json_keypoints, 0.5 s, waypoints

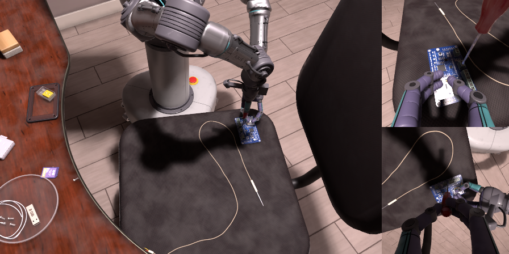R 319 -231 619, 0 0 -100, -17 99 0, 5, tips 0 -9 95, 8 6 96, -8 10 96. L 340 -193 514, 14 -76 -64, -98 -18 0, 4, tips 0 8 97, 8 -8 96, -8 -8 97. Camera 337 -774 1344, -17 51 -85, 95 31 0
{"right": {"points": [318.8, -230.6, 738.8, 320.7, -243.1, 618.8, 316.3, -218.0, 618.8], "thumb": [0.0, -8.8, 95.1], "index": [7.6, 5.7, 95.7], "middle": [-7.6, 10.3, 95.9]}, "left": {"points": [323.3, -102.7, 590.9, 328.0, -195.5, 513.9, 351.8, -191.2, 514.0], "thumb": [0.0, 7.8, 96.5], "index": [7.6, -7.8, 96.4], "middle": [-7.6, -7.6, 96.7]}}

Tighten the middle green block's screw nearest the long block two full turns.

{"right": {"points": [321.0, -232.0, 738.2, 330.2, -235.9, 618.2, 311.6, -228.6, 618.3], "thumb": [0.0, 3.8, 88.6], "index": [7.6, -0.3, 92.7], "middle": [-7.6, -4.8, 88.9]}, "left": {"points": [323.3, -102.9, 588.7, 326.1, -195.7, 511.5, 353.1, -190.9, 511.6], "index": [7.6, -7.8, 96.8], "middle": [-7.6, -13.9, 99.7]}}
